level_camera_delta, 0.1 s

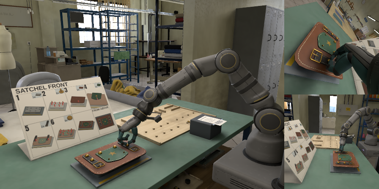R -63 406 799, -7 100 -3, -91 -7 -40, 0, tips 15 32 89, 15 48 91, 5 36 62. Base. Camera 450, 0 24 97, 100 1 0

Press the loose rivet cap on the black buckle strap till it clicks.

R500505500500500499501t501503499i501495498m500500497
